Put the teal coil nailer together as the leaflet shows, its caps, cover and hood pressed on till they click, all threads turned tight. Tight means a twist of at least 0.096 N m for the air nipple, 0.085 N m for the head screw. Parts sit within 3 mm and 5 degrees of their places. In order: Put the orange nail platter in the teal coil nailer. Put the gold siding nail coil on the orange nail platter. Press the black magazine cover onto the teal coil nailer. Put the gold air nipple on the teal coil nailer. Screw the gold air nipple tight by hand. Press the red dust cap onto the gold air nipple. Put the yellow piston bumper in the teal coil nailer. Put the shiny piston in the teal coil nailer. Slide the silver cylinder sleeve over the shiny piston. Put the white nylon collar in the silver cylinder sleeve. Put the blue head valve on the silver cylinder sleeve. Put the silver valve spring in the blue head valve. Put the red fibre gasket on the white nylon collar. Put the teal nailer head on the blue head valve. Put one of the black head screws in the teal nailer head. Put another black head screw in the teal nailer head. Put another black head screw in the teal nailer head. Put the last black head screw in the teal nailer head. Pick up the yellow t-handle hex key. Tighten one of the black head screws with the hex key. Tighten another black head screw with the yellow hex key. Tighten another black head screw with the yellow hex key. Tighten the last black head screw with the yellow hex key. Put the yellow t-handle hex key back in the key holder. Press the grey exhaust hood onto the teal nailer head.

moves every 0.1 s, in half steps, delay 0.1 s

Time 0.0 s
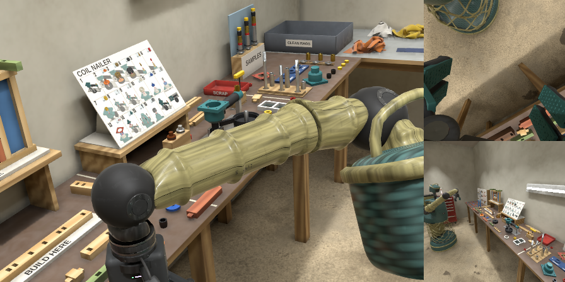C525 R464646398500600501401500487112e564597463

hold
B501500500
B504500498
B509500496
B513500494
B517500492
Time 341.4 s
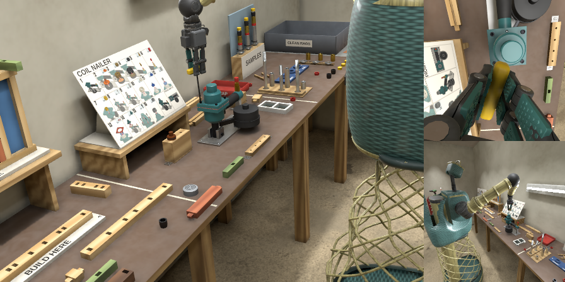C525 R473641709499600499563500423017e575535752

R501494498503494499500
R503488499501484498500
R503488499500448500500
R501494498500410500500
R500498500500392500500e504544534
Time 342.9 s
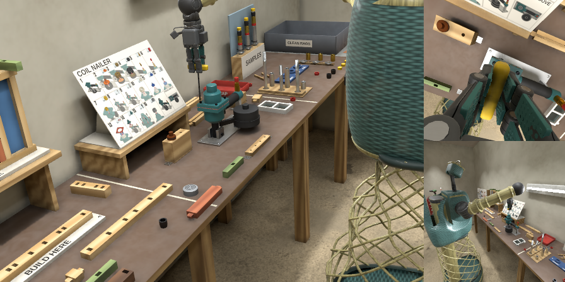C525 R473639710499600500530500595017e577554765

R498500499500396500500
R500500500500396500500
R500498500500396500500
R498500499499396502500e501526510
R498498499499396502500
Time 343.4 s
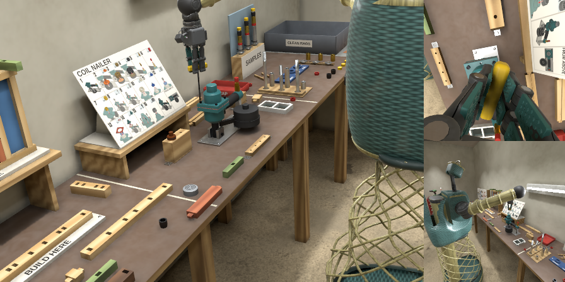C525 R473639710500600500438500579017e576560768

R500500500502396501500
R498500499502396501500
R498500499500396500500
R498498499500396500500e497526508
R501500498500396500500
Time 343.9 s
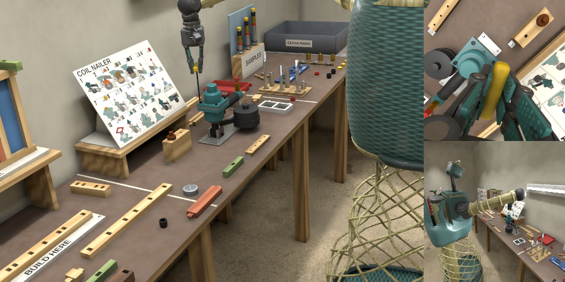C525 R473639710500600500400500494017e576566770

R501500498500396500500
R499500497500396500500
R499498497500396500500
R499500497500402500500
R501500498500438500500
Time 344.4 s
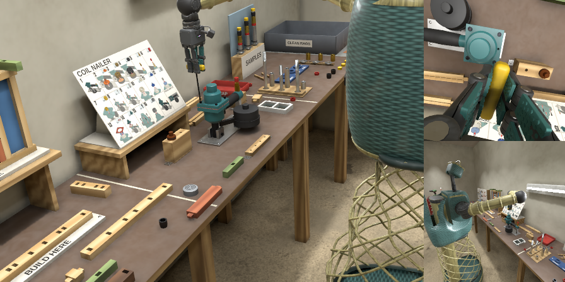C525 R473639710500600500449500414017e575571771

hold
hold
R499498497500500500500
hold
R500500500
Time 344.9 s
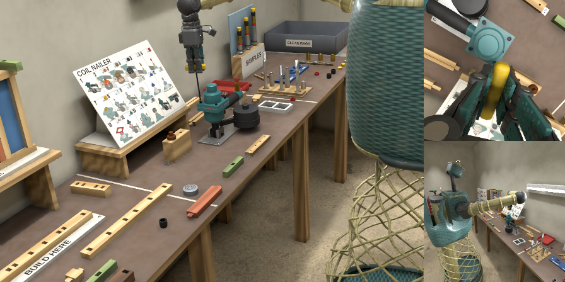C525 R473639709500600500474500403017e575572771

R500502500
R500506500
R498508499
R499506497502512501500
R501504498501526503500
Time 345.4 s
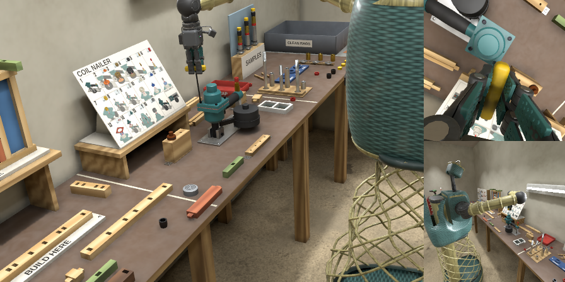C525 R473640710501600500474500403017e575572771

R500502500499532502500
R497500501500538500500e500502500
R498500499500562500500
R498500499502590501500
R500500500502602501500
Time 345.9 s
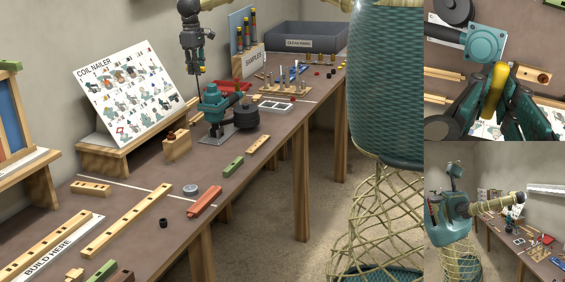C525 R473641710501600500441500419017e575572771

R498500499502604501500
R498500499499604502500e504486498
R500502500499606502500
R500502500501606503500
R501502498502604501500e502486497
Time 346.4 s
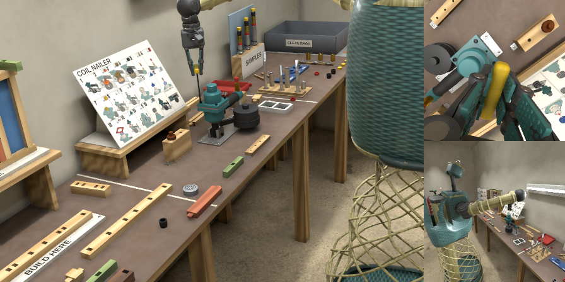C525 R473641710501600500400501502017e575567770

R498502499500604500500
R498502499499604502500
R501502498501606503500
R499502497502606501500
R498502499500604500500
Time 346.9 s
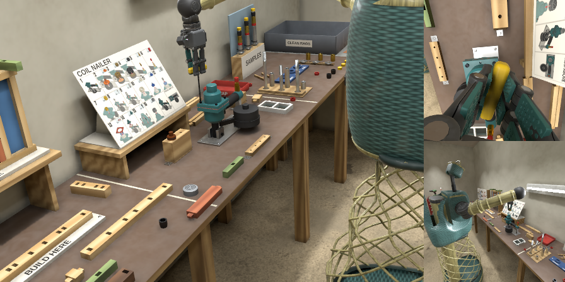C525 R473641710500600500446500584017e576561768

R498502499500604500500e503478492
R501502498501606503500
R501502498501606503500
R498502499502604501500e499478490
R498502499500604500500
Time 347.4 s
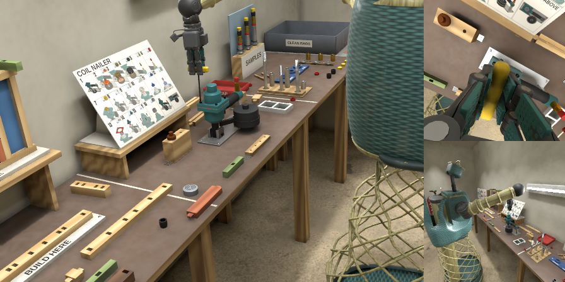C525 R474641710500600500539500592017e576555765

R498502499500606500500
R498502499502606501500
R498502499503604499500
R498502499503604499500
R498502499502604501500e497470479
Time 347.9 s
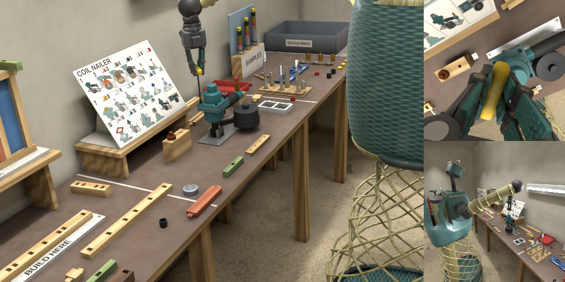C525 R473641709500600499598500519017e575547761

R500502500502604501500
R498502499500604500500
R498502499501598498500
R498502499503562499500
R498502499502522501500
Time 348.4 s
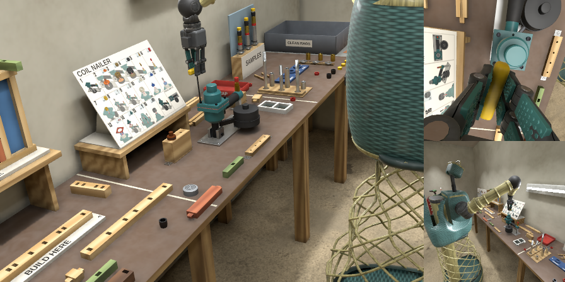C525 R473641709500600499572500431017e575538755

R500502500500504500500
hold
R500500500500498500500
R498494499500494500500
R498488499500484500500
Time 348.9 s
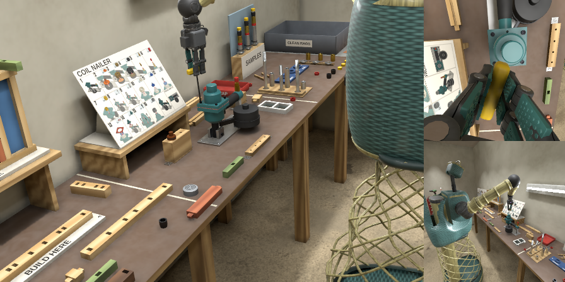C525 R473641709500600500565500424017e574537754

R500488500500448500500
R503492499501412503500
R503498499499394502500
R500500500500392500500e502544530
R500500500500390500500
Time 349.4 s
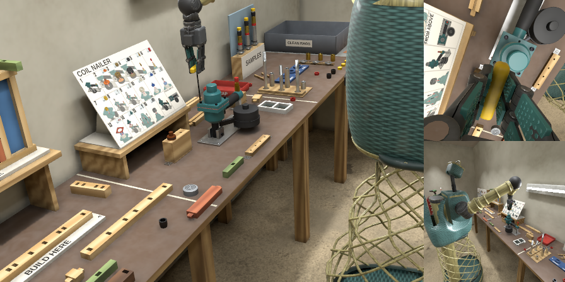C525 R473639709499600500596501471017e576542758

R500500500500390500500
R501500498500392500500
R501500498502396501500
R498500499499396502500
R500500500500396500500
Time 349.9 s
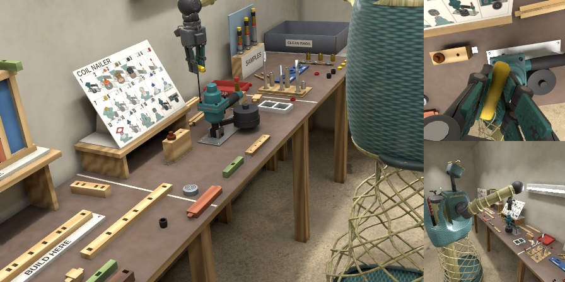C525 R473639709500600500582500557017e576551764

R500500500500396500500
R498500499500396500500
R498498499500396500500e500532514
R500498500499396502500
R500500500499396502500
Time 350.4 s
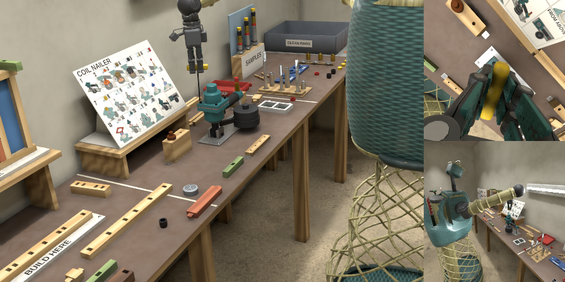C525 R473639709500600500490500599017e576558767

R498500499500396500500
R499500497502396501500
R499500497500396500500
R500498500500396500500
R499498502500396500500
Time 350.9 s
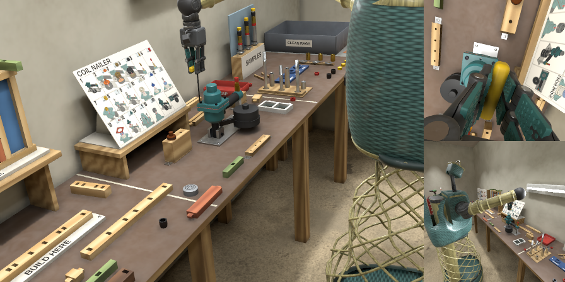C525 R473639709500600500412500548017e576564769

R498500499500396500500e498522506
R499500497500396500500
R499500497500396500500
R501500498502396501500
R501500498501396503500
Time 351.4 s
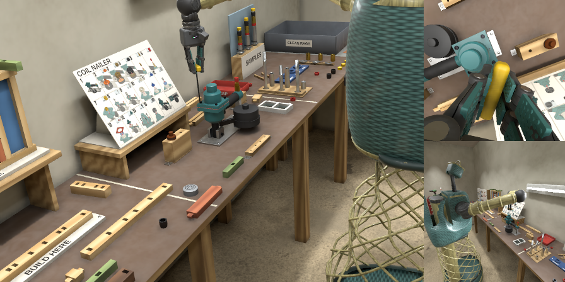C525 R473639710500600500411500455017e575569771

R501498498500394500500e500522507
R501500498500402500500
R500500500500438500500
hold
hold
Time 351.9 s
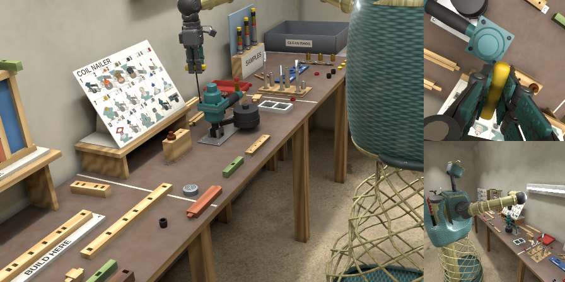C525 R473639710500600500475500403017e575573772

R499500497500500500500
hold
R500500500
R502502501
R503504499
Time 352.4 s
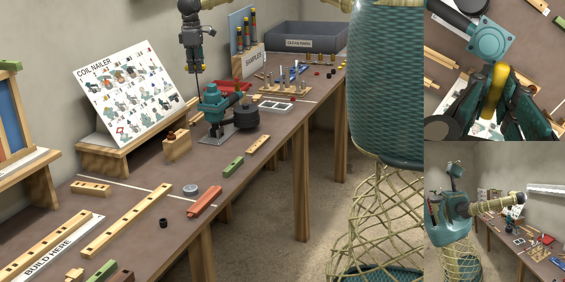C525 R473639710500600500476500403017e575573772

R501506498
R499508497500502500500
R499506497500514500500
R500504500500526500500
R500502500500532500500
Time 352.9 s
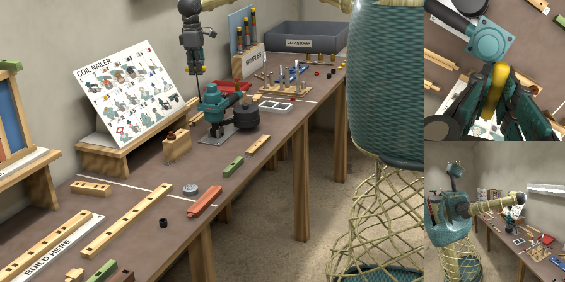C525 R473641710500600500472500404017e575574772

R501502498500536500500
R499502497500562500500
R498502499500588500500
R498502499500602500500e499492497
R498502499500604500500
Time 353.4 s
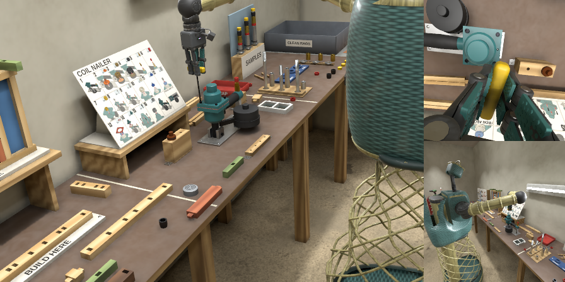C525 R473641710500600500436500424017e575571771

R500502500500606500500
R500502500499606502500
R498502499500604500500
R498502499500604500500
R499502497502606501500e503482495
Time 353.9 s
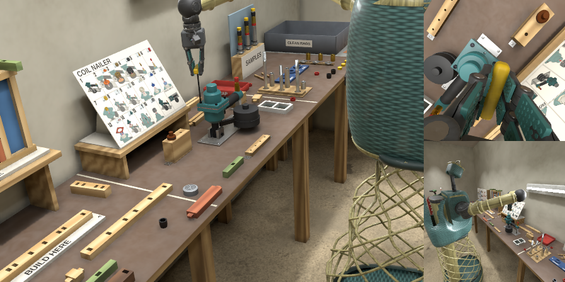C525 R473641710500600500402500519017e575567770

R501502498501604503500
R500502500499604502500
R500502500499606502500
R498504499500606500500e500482493
R499504497502604501500
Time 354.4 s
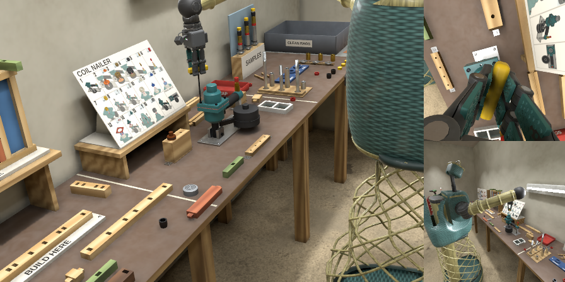C525 R473641710500600499461501592017e576561768

R498504499502604501500
R498504499500604500500
R500504500500606500500e501480491
R500504500502606501500
R500504500502604501500
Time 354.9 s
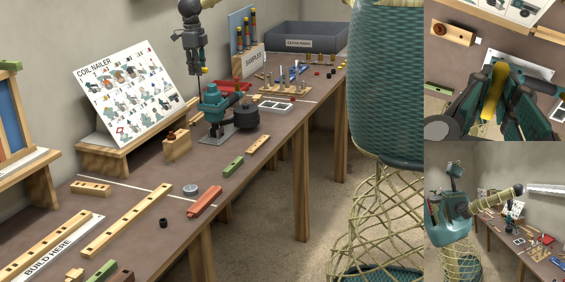C525 R473641709500600500554500584017e576555765

R498504499502604501500
R498504499501604498500
R498504499501604498500e497472483
R500504500501604498500
R501504498502606501500
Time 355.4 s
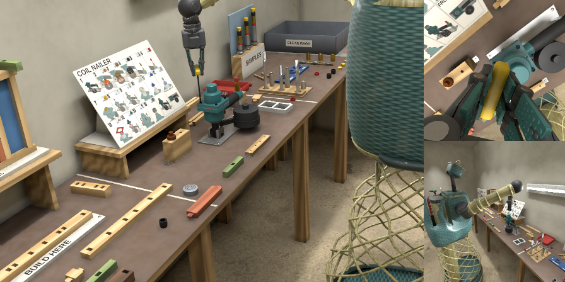C525 R473641709500600499600500503017e576548761

R499504497503606499500
R498504499501598498500
R498504499501560498500e494484487
R500504500500522500500
hold
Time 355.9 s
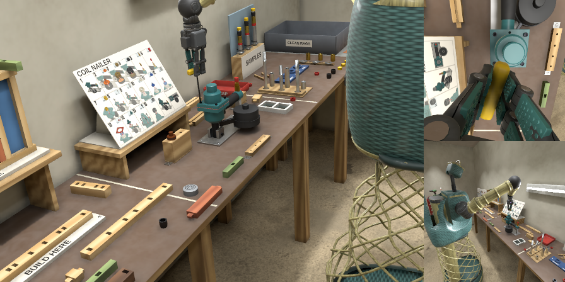C525 R473641709500600500568500427017e575539756

hold
R498496499500494500500
R498488499500484500500
R501488498500448500500
R503494499501412503500
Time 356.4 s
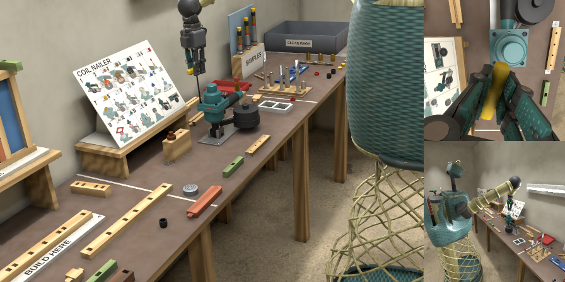C525 R473640709500600500570500429017e575540756

R502498501500394500500
R500500500500390500500
R498500499500392500500
R500498500502394501500
R501498498500396500500e502534518
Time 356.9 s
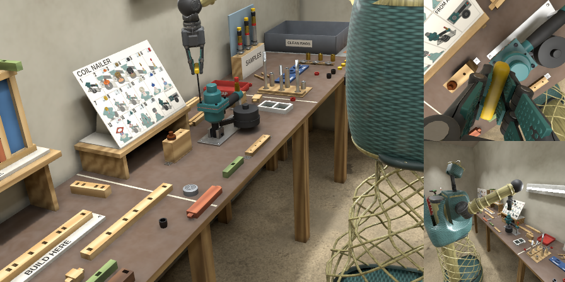C525 R473640709500600500599500513017e576548762

R501500498500396500500
R499502502500396500500
R497500501499396502500
R499498497499396502500
R501498498500396500500
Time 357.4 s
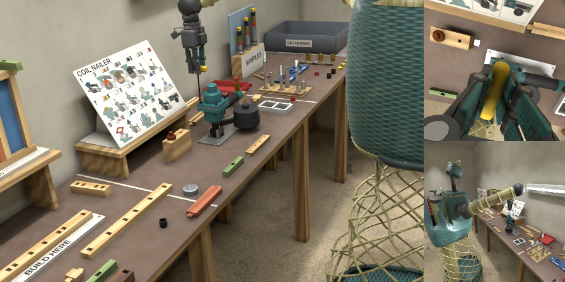C525 R473639710500600500546500589017e576556766

R500500500500396500500
R498500499500396500500e498528511
R498500499500396500500
R498500499502396501500
R500500500500396500500
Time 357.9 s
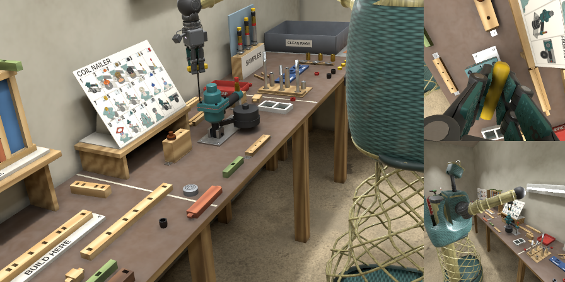C525 R473639710500600500452500588017e576562768

R501498498500396500500
R500498500499396502500
R498500499500396500500e499526509
R498500499500396500500
R498500499500396500500
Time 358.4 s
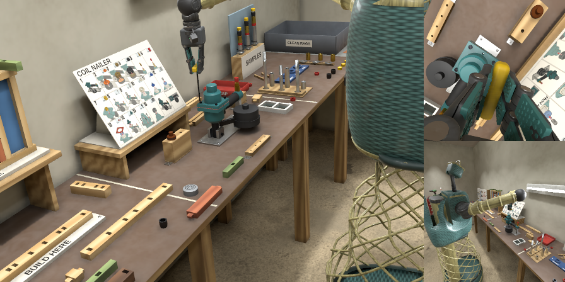C525 R473639710500600500401500510017e576568770

R501500498500396500500
R501498498502396501500
R499500497499396502500
R499500497500396500500
R500500500500400500500e499518504
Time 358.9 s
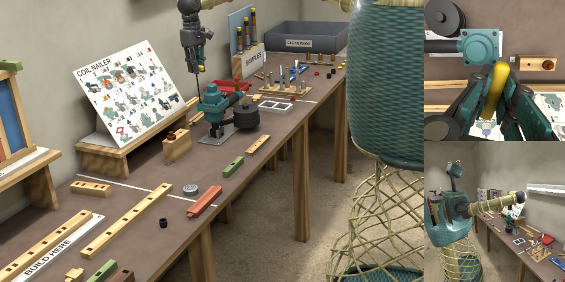C525 R473639710500600500435500424017e575572772

R501498498500434500500
R501500498500474500500
hold
hold
hold
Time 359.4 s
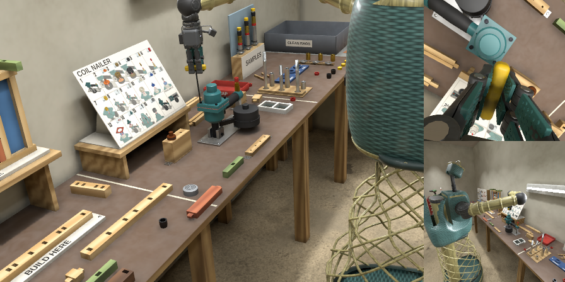C525 R473639710500600500479500402017e575574772

R503500499
R503504499
R500508500500502500500
R500508500500514500500
R501504498500526500500
R501500498500530500500
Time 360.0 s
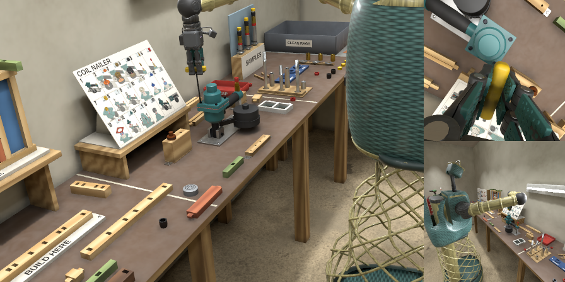C525 R473641710500600500474500403017e575575772

R499500497500536500500
R498500499500562500500
R498500499500588500500e499492497
R498502499500600500500
R498502499500602500500
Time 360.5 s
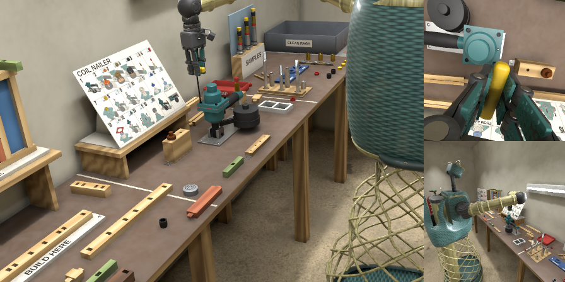C525 R473641710500600500431500428017e575573772

R500502500500604500500
R500500500500604500500e504486498
R501500498502602501500
R498500499500602500500
R498502499500604500500
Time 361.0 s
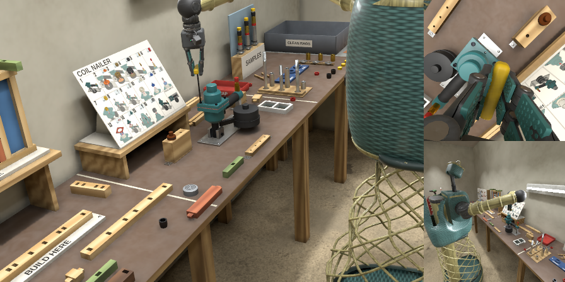C525 R473641710500600500401500515017e575568770

R501502498502604501500e504486498
R501502498501604503500
R500502500499602502500
R498502499500602500500
R498502499502604501500
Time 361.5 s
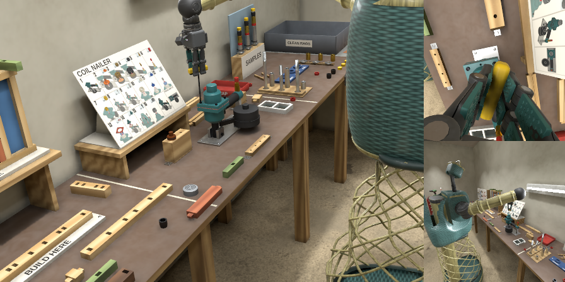C525 R473641710500600500455501589017e576563769

R499502497502604501500e502480494
R500502500502602501500
R500502500500602500500
R500502500500606500500
R500502500503608499500
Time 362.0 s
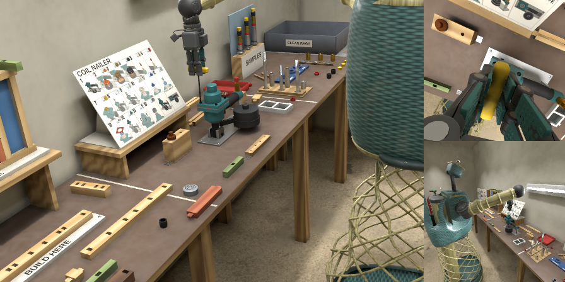C525 R473641710500600499548501588017e576557767

R498502499503608499500e497476486
R498502499503608499500
R500502500501608498500
R500502500500596500500
R501502498503556499500
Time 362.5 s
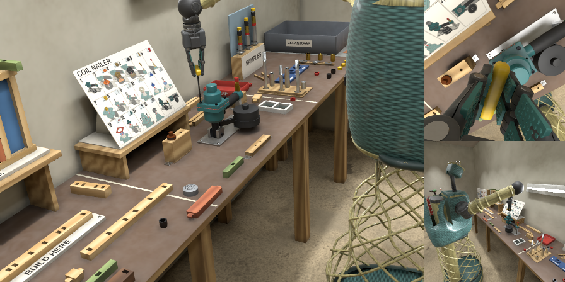C525 R473641709500600499600500508017e576550763

R499502497503520499500
hold
R500502500
hold
R500502500503494499500
